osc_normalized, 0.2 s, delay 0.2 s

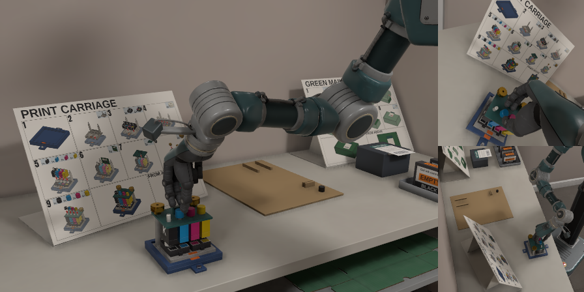R 467 2 116, 0 0 -100, 83 -56 0, 18, tips 15 30 124, 24 63 125, 6 64 125, -10 41 60, -22 40 54. Base. Camera 53 692 445, 42 -87 -26, -90 -44 1

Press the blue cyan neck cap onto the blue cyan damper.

[0.027, -0.015, 0.017, -0.007, -0.026, 0.000, 0.26, 0.000, -0.061, 0.000, 0.000, 0.064, 0.000, 0.000, 0.058, 0.000, 0.001, 0.000, 0.008, -0.003, -0.001, 0.015, 0.000, 0.000, 0.000]
